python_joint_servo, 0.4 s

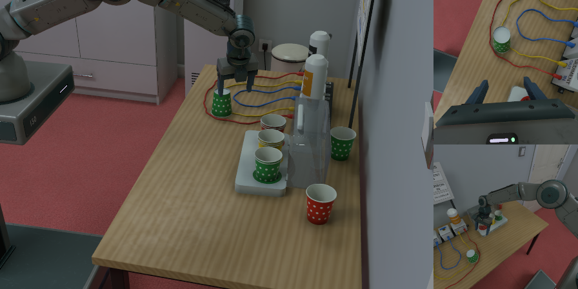R joints -1 59 22 65 2 58 76, 680 215 153, -9 33 -94, 91 42 6, 78. Torso joints 550. Base. Camera 857 -1207 856, -13 84 -53, 99 17 2
arm.servo_j([-0.021, 1.038, 0.382, 1.141, 0.031, 1.012, 1.333])
arm.gripper.move(0.078)
torso.move(0.550)
base.move(0.000, 0.000, 0.000)

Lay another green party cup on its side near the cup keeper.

arm.servo_j([0.043, 1.133, 0.551, 1.180, 0.184, 0.960, 1.329])
